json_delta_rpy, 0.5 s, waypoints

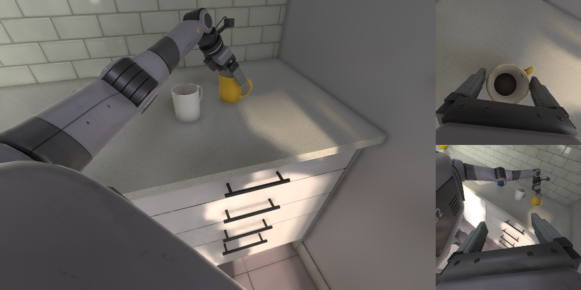R 321 -101 282, 17 91 -37, 92 -1 38, 94. L 711 396 87, 55 -20 -81, -35 -94 0, 94. Camera 127 48 379, 61 42 -67, 57 -82 0

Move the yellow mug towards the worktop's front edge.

{"left": {"position": {"x": -6.0, "y": 2.9, "z": -30.9}}}
